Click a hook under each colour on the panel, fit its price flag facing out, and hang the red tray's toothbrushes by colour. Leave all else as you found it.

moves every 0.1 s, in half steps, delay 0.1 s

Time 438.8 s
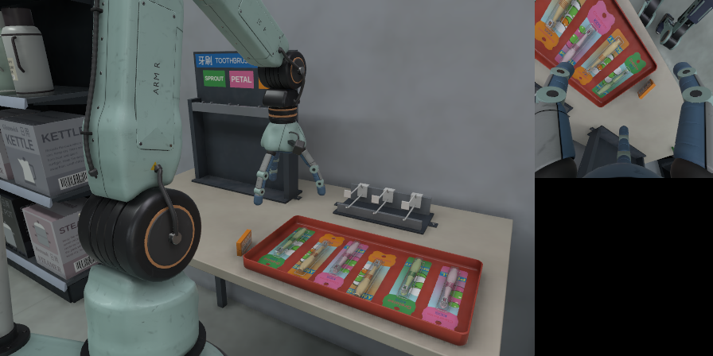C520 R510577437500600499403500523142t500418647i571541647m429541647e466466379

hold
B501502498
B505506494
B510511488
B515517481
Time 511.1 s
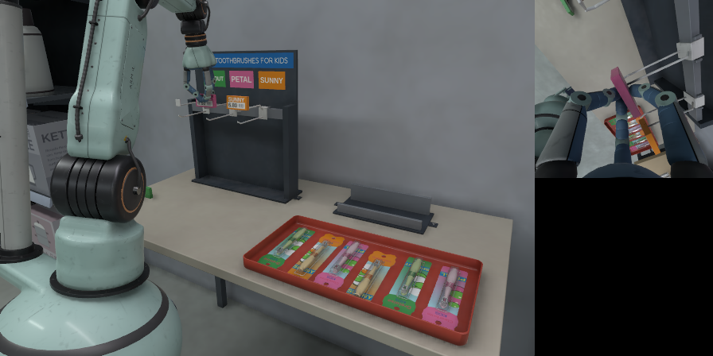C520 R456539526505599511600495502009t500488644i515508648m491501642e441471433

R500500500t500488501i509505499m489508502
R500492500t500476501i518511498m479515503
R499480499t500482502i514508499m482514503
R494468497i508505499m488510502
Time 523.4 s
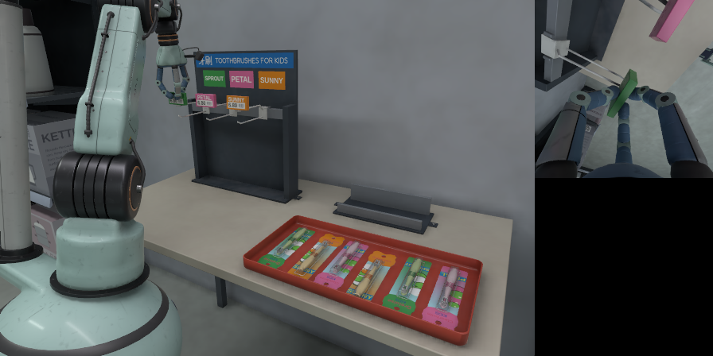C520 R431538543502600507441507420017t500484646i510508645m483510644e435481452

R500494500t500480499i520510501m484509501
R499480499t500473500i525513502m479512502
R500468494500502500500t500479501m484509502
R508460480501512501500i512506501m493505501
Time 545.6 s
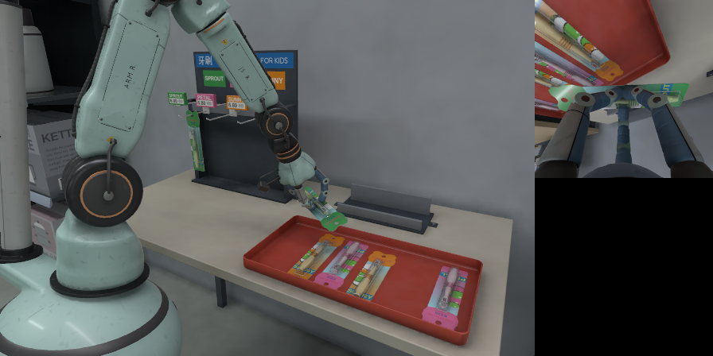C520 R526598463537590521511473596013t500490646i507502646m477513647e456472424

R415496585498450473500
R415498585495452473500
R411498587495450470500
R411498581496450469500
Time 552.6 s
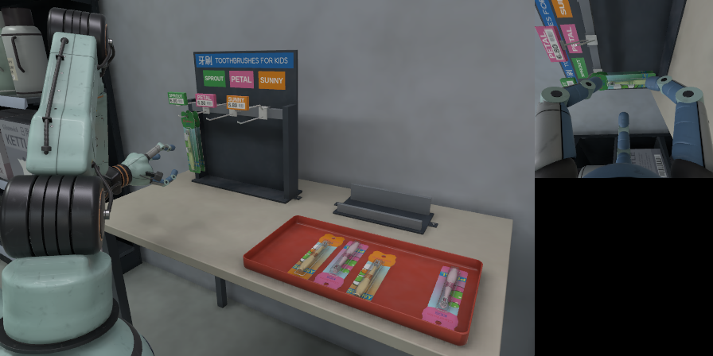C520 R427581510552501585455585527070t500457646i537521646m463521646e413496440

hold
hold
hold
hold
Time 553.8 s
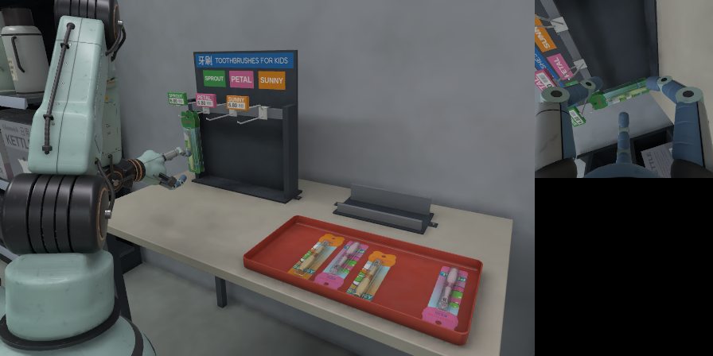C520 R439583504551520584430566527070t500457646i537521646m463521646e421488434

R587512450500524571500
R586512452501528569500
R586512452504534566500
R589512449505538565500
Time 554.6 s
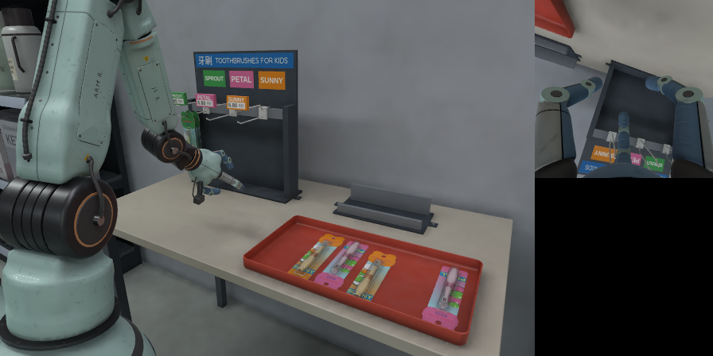C520 R476590481545564562430483569070t500457646i537522646m463521646e440472406

R586514443502554554500
R586514443500556550500
R586516443500558547500
R587516442499560545500
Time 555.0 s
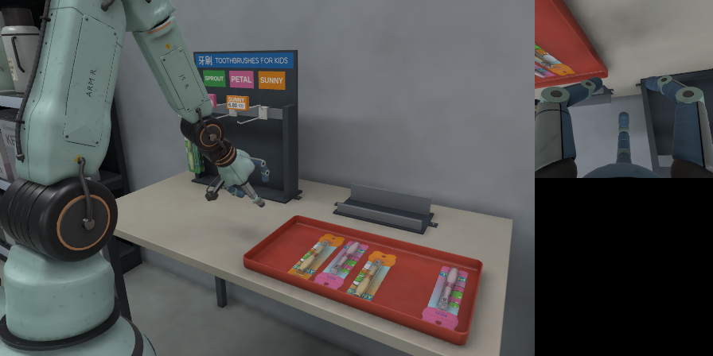C520 R495593468539580546474462589070t500457646i537522646m463521646e443470400

R587516442497560544500
R587518439494560541500
R590520433490562540500
R591518435490562537500
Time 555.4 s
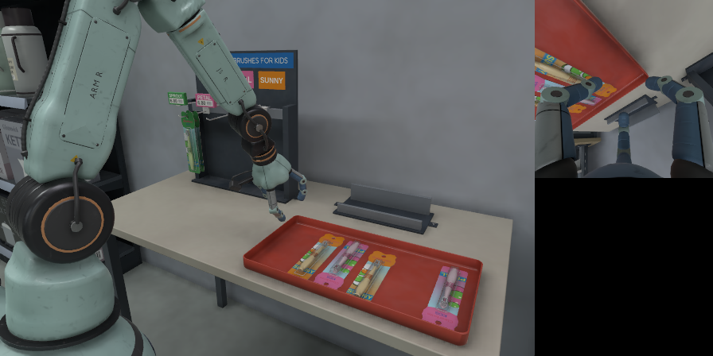C520 R513597455527592528529464589070t500457646i537522646m463521646e451472401

R591516437489564536500
R591516437486564533500
R583516440484560529500
R573514448482554525500
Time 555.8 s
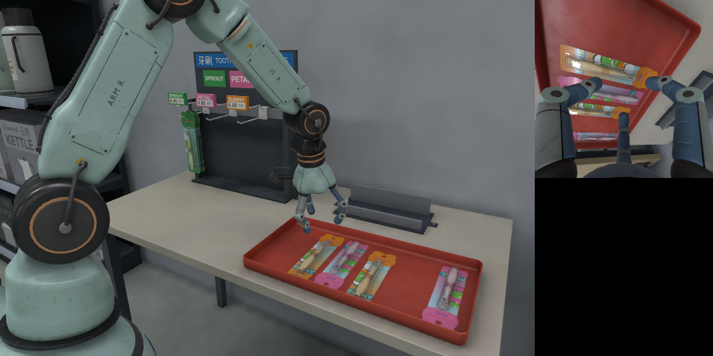C520 R532600441510599510573485566070t500457646i537522646m463521646e465479404

R555510461486540517500
R536508476492526509500
R515504490494514503500
R504500496
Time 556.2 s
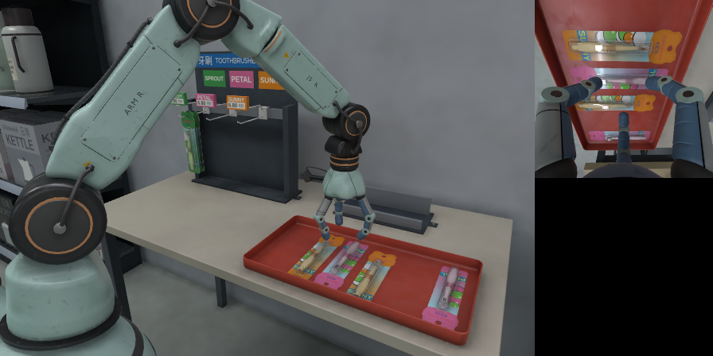C520 R543602433500600500589500545070t500457646i537522646m463521646e477487405

R500500500
hold
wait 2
R500500503
hold
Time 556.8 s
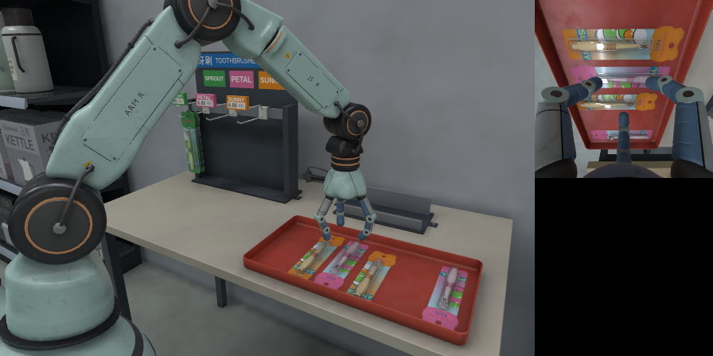C520 R543602433500600499590500544070t500457646i537522646m463521646e478488405

hold
hold
R500508500t500504500i496498500m504498500
R500518500
R500532500t500504500i496498500m504498500
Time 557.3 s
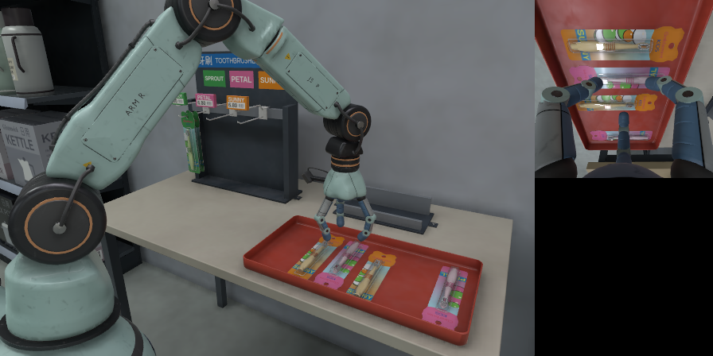C520 R543604433500600500590500544067t500459646i536521646m464521646e478488406

R500542497501498501500t500504500i496498500m504498500
R500546497t500504500i496498500m504498500
R501544499t500504500i496498500m504497500
R500540500t500504500i496498500m504497500
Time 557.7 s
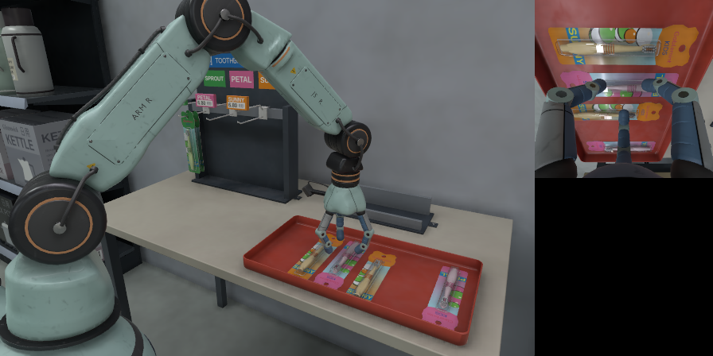C520 R543612433499600500589500545057t500464646i531518646m469518646e482492407

R500532500t500504500i496497500m504498500
R500522500t500504500i496497500m504498500
R500514500t500504500i496498500m504498500
Rt500504500i496498500m504498500
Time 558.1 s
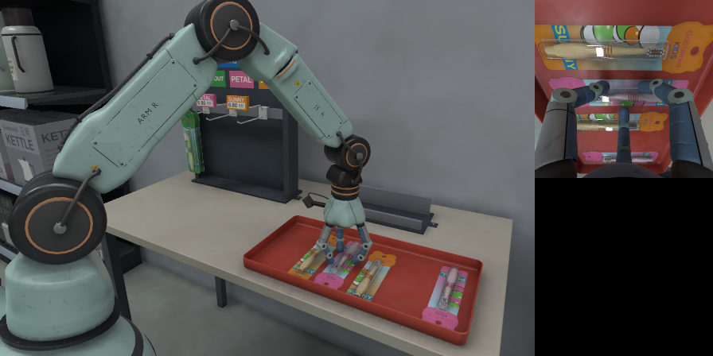C520 R543619433499600500589500545046t500469646i527515646m473516646e485495409

R500502500t500504500i496498500m504498500
Rt500504500i496498500m504498500
Rt500504500i496498500m504498500
Rt500504500i496498500m504498500
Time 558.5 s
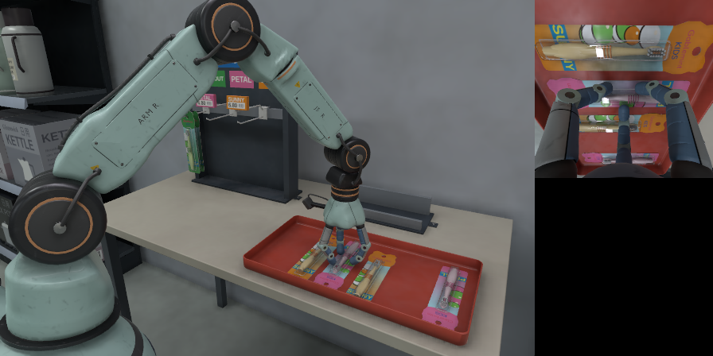C520 R543619433500600500589500545036t500474646i522513646m478513646e485496409

Rt500504500i496498500m504497500
Rt500504500i496497500m504497500
Rt500504500i496497500m500499500
Rt500504500i501500500
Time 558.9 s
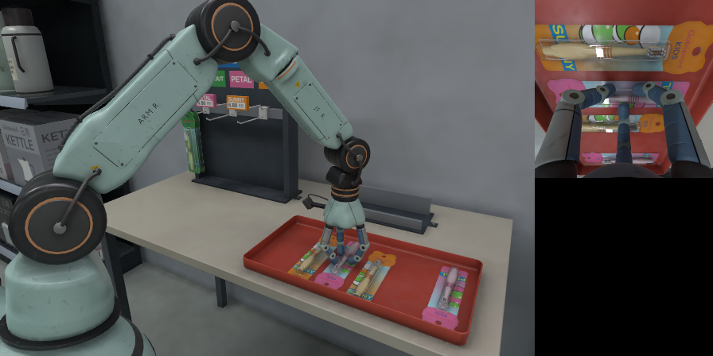C520 R543619433500600500589500545029t500478646i519511647m480511647e485496409

Rt500505500i501501500
Rt500505500
Rt500505500m501500500
Rt500502499i496498499m505497498
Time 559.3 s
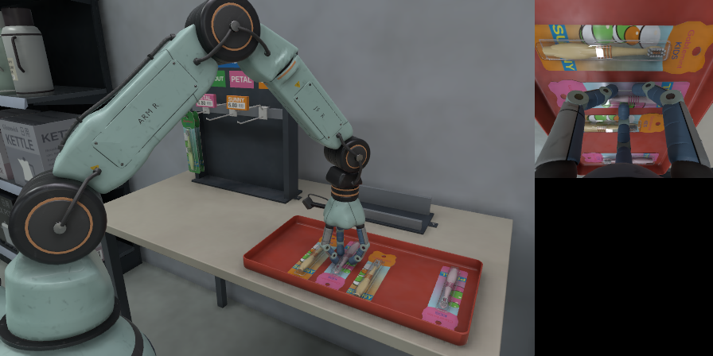C520 R543619433500600500589500545027t500482647i519511647m479512647e485496409

Rt500502498i493496498m508495497
hold
Rt500504498m508495497
Ri496500499
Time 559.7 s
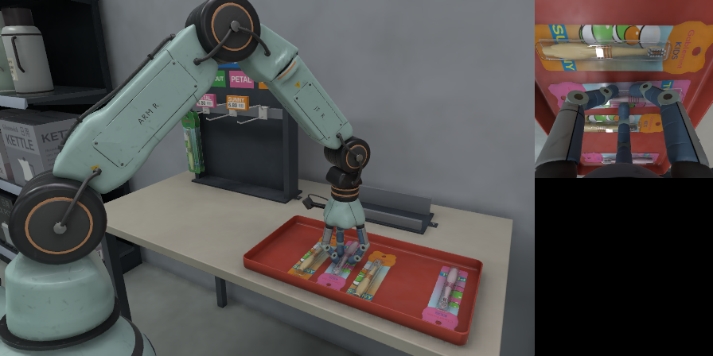C520 R543619433500600500589500545022t500483646i516508646m481511647e485496409

Rm506495498
hold
Ri496501499
R500498500
R500492500
R499484501
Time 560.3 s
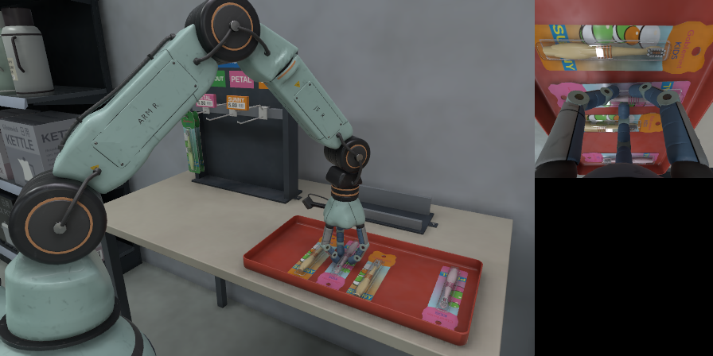C520 R543619433500600500589500545022t500484646i515508646m481511647e485496409

R494470503501498499500
R489460506504492496500
R474452516507480490500
R459448530509466484500i497501499m507494496
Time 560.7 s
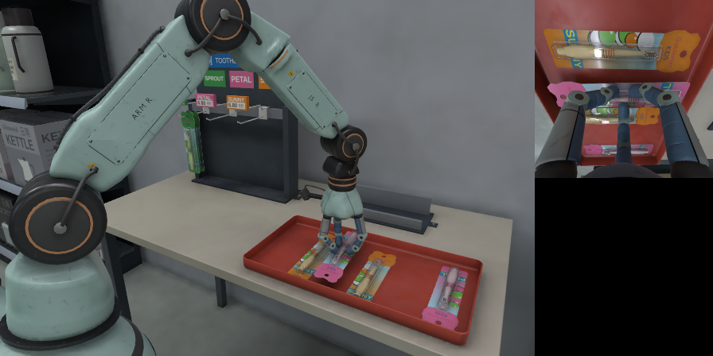C520 R541612434502600502587497549021t500484646i515508646m480511647e481492407

R442450542511452477500
R431456548510444471500
R425462551512440467500
R425466551510440466500
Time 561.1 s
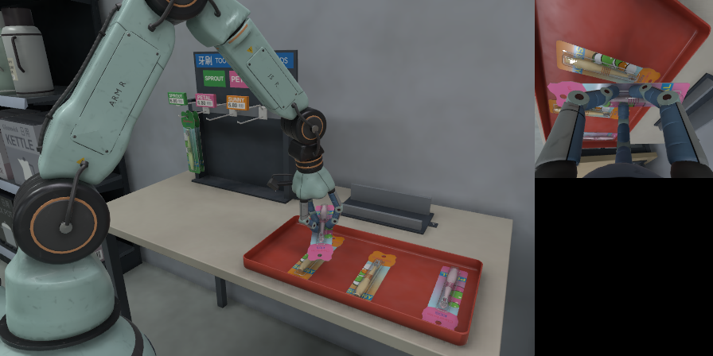C520 R529602444518597514562478576021t500484646i515508646m480511647e466480405

R424470552507438466500
R427476552504440466500
R425480554503440462500i497498498m507497497
R425484554501442460500
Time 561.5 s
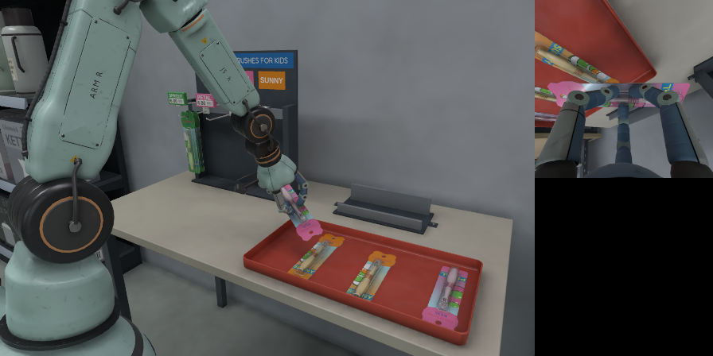C520 R513596455533589531513463592021t500484646i515508646m480511647e451472400

R424484555500442459500
R423486557497442459500i497500499m506496497
R424486555494444456500
R427488555496446455500i497502500m506495498
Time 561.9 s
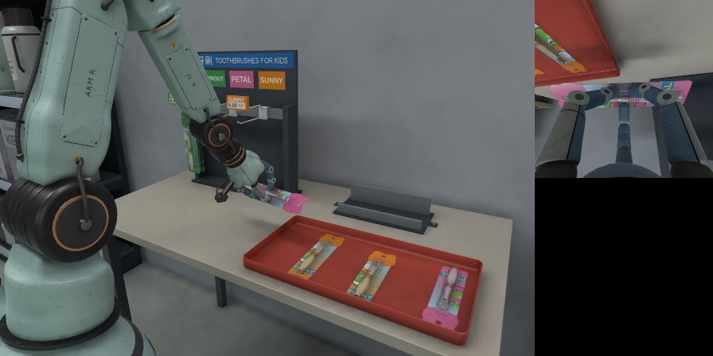C520 R497592467543578546462469587020t500484646i515507645m481511646e444470399

R427490555495446452500
R427490558494448451500
R427490558494452448500
R430488558495454446500
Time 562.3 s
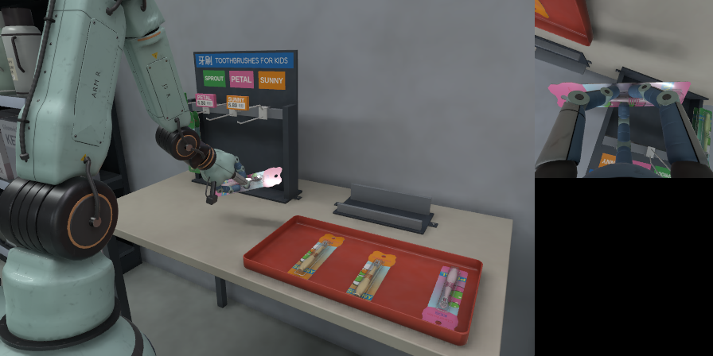C520 R481589480548563561424494565021t500484646i515508645m481511647e442471403

R431488559495456444500i496501499m506494497
R434486562495460441500
R434486565496466439500
R434484567498470435500
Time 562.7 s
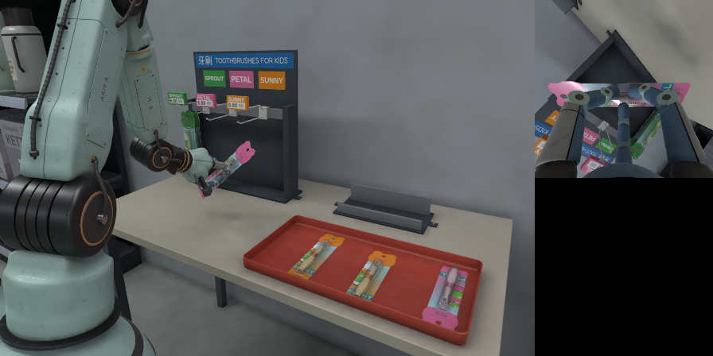C520 R467586494550545574414533538020t500484646i514508645m480511647e439475414

R435482573500476432500i498499499m507496497
R439480574502482433500
R446482570503490438500
R453482563506494443500
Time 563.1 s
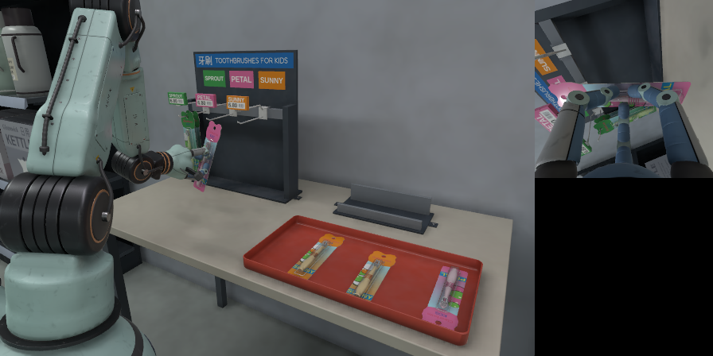C520 R453581510553520582435572525020t500484646i514507645m481511647e432485430

R466488548507498457500
R481492529505500474500
R491496513502500486500
Ri497501499
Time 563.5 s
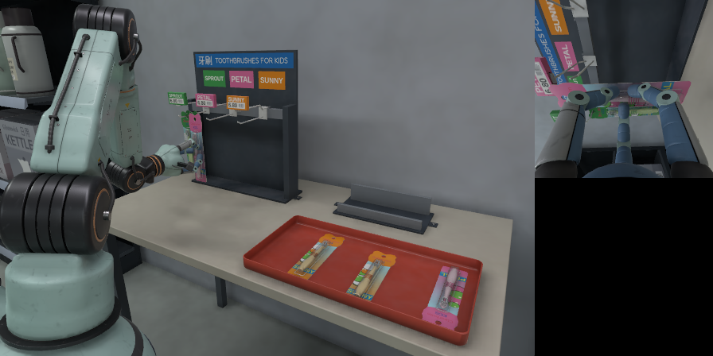C520 R447578519555502583457586527020t500484646i515507645m481511647e426494440

hold
hold
hold
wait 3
R510498501501498501500
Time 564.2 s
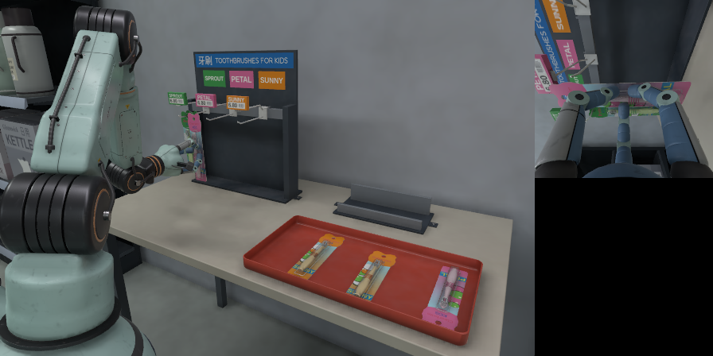C520 R446578519555501583458587527020t500484646i514507645m481511647e425495441

R520498502
R530498503503496503500
R531498505504494504500i496502499m506494497
R527500509
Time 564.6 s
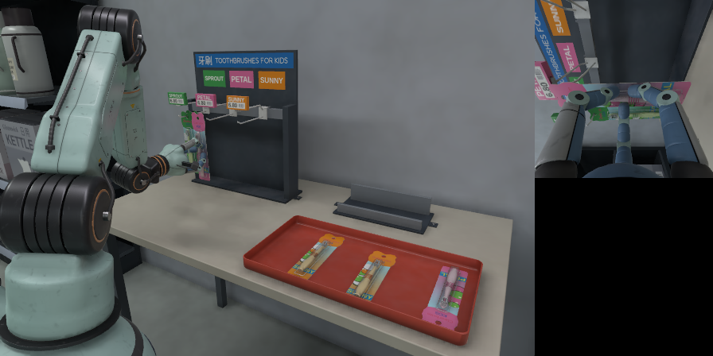C520 R450578520554500584457586527020t500484646i514507645m481511647e428495441

R522504515501498501500
R516508518500498500500i498499499m507496497
R513510518
R512510519
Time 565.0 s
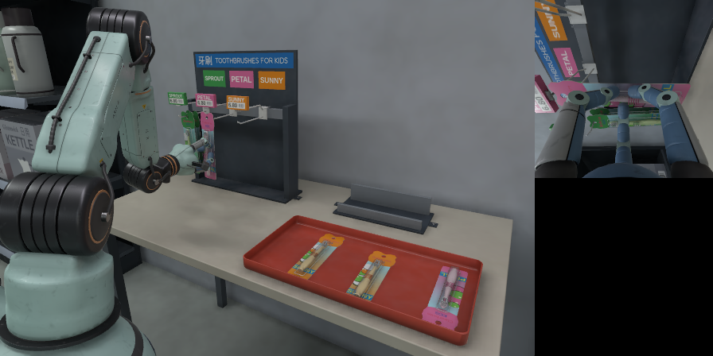C520 R455579522552500586455585527020t500484646i514508645m480511647e432496442

R512508519
R516506523
R518504528
R518502530
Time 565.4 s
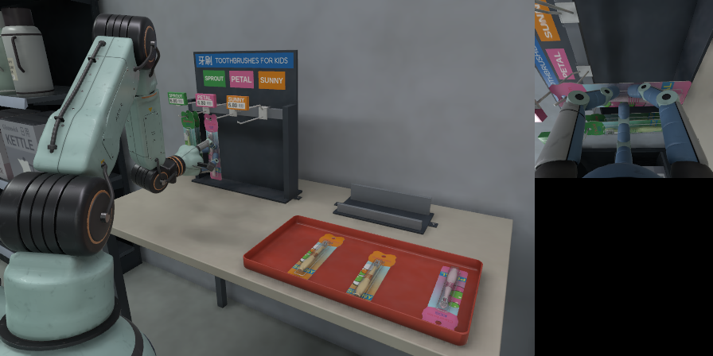C520 R458580527552500586455585527020t500484646i514507645m481511647e434499444

R519502529i497501499
R516502523
R512502517
R506500508
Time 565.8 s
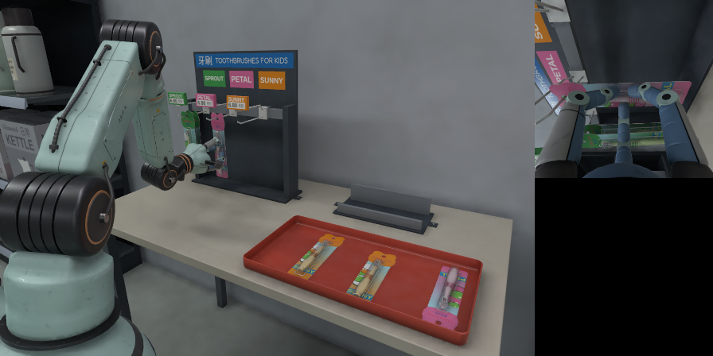C520 R462581533552500586455585527020t500484646i514507645m481511647e436501445

hold
hold
Rm504496498
R500502500t500501500i499500500m502499500
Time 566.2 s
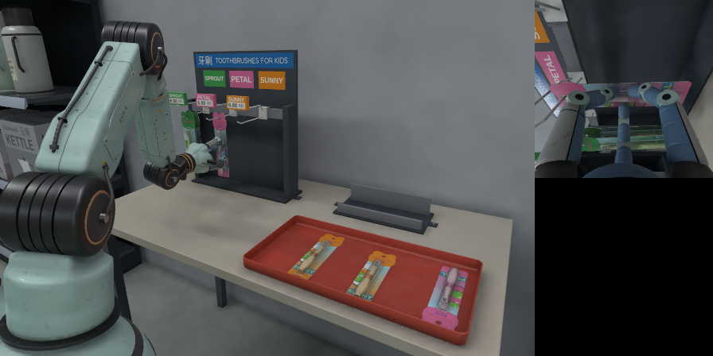C520 R463581534552500586455585527020t500484646i514507645m481511647e436501445

Rt500499500i501501500m499501500
Rt500496500i503502500m497502500
R497500497t500494500i505503500m496502499
R496500493t500480500i516510501m486508499
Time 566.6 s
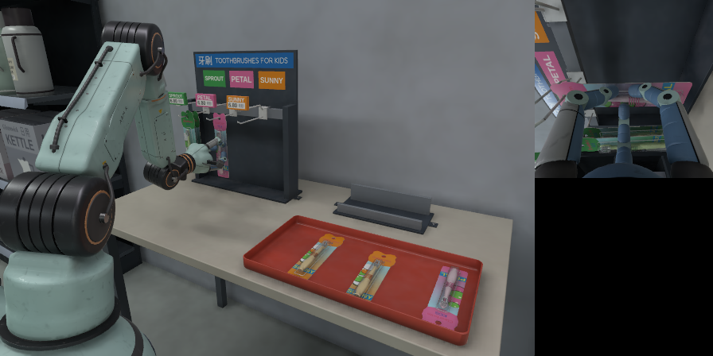C520 R463581534552500586455585527025t500482646i516508645m479513647e436501445

R491500483499500501500t500477500i520512501m483509499
R491500472499500504500t500481501i517511501m487507500
R501502455496502513500
R519504438494504524500
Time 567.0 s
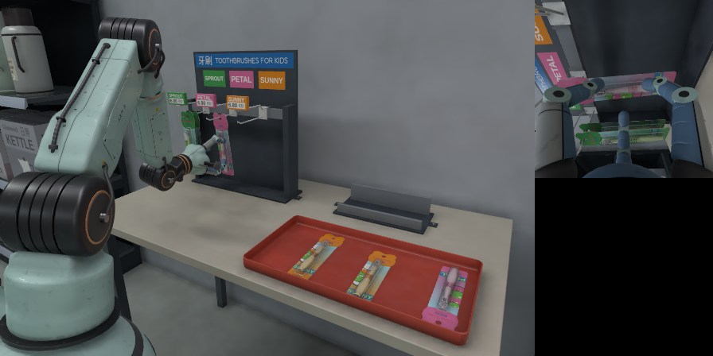C520 R461582529552502586453584526066t500459646i534519646m464521647e435500444

R544506426491506539500t500499500
R565508418490512551500
R579510415492518558500
R585510418494524557500
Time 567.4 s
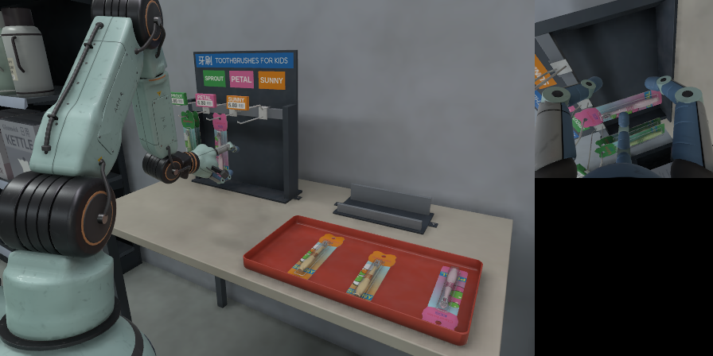C520 R472584513553524581430567526070t500457647i537521646m463521647e440489433

R589510416496530557500
R586510419498534555500
R589512416499538557500
R590512418502542554500
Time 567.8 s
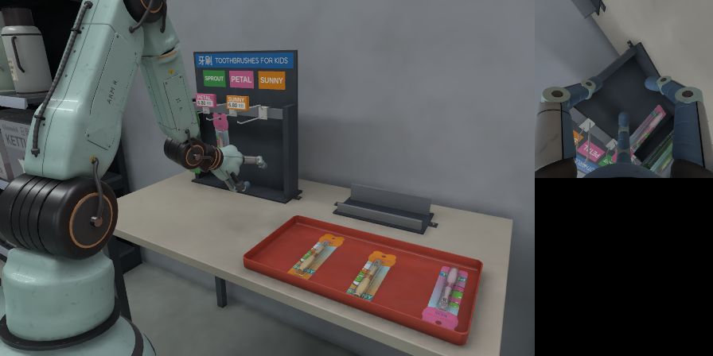C520 R491587494555548568416534543070t500457647i537521646m463521647e446478417

R590510418502546551500
R589510419503548549500
R589512419505552548500
R592514419503554547500
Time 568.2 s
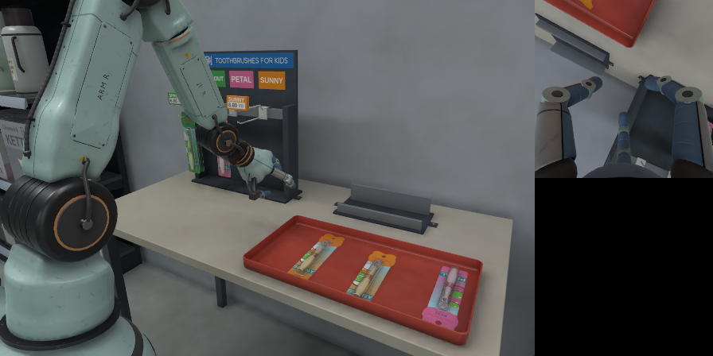C520 R511590475553568551430501571070t500457647i537521646m463521647e449474406

R591512420503554544500
R591512420504556542500
R593514417504558542500
R592516416504558539500
